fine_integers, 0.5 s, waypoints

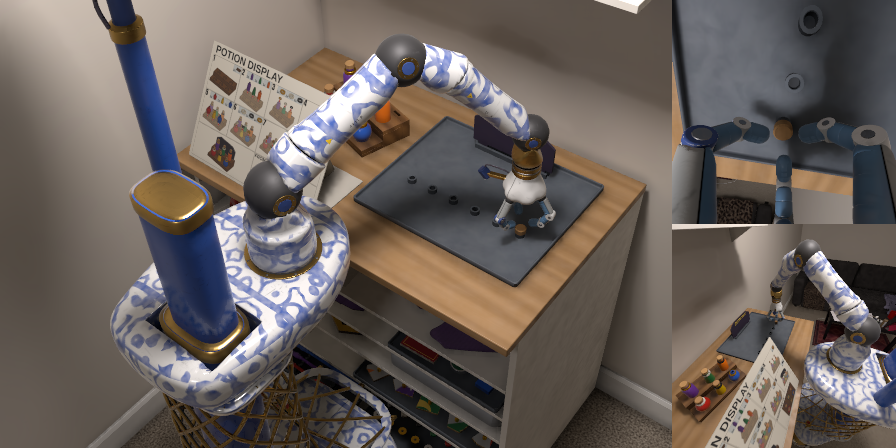R 492 -300 47, 0 -1 -100, 95 -31 0, 35, tips 0 -26 132, 22 13 133, -22 13 132. Base. Camera -722 -920 1409, 50 49 -71, 64 -76 -7
49193,-29974,4697,25346,18467,-40,3514,0,-2561,13247,2239,1292,13264,-2185,1265,13244,0,0,0

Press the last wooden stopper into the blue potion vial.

49341,-30101,2436,25309,18441,158,3492,0,-2555,13247,2260,1311,13277,-2121,1319,13218,8,11,-2
